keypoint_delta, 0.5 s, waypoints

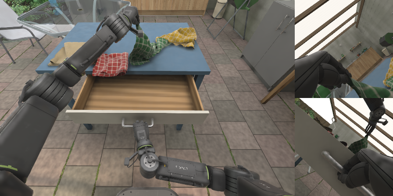R -53 557 292, -17 71 68, -17 -71 69, 0, tips 13 38 103, 17 44 106, 4 35 102, -10 38 102, -23 39 91. L -49 233 650, 18 67 72, -16 74 -65, 0, tips 13 -38 105, 20 -41 105, 4 -39 106, -11 -38 102, -23 -39 92. Base. Head 0 50. Camera 1252, 0 77 64, 100 0 0

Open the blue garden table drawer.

R501499490498499500497499500t502527484i497473484m500496497r500500500l501499499 L500499499500501501500501501t502485493i497509496m500505498 E499500
